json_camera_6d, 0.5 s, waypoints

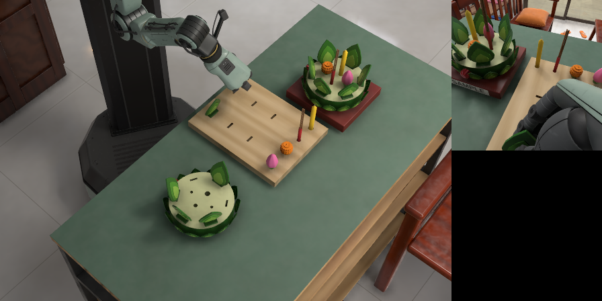R 38 -219 1844, 10 9 99, 72 68 -13, 3, tips 19 42 149, 31 62 150, 9 66 150, -14 49 73. Base. Camera 1480, -1 -58 -81
{"arm": {"position": [0.038, -0.219, 1.844], "rotation": [0.686, -0.728, 0.000, 0.721, 0.680, -0.132], "gripper": 0.003, "thumb": [0.019, 0.042, 0.149], "index": [0.031, 0.062, 0.150], "middle": [0.009, 0.066, 0.150], "ring": [-0.014, 0.049, 0.073]}, "base": [0.000, 0.000, 0.000]}

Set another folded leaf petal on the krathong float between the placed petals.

{"arm": {"position": [0.038, -0.221, 1.841], "rotation": [0.691, -0.723, -0.005, 0.716, 0.685, -0.134], "gripper": 0.000, "thumb": [0.021, 0.061, 0.142], "index": [0.029, 0.052, 0.146], "middle": [0.008, 0.057, 0.146], "ring": [-0.014, 0.050, 0.068]}, "base": [0.000, 0.000, 0.000]}
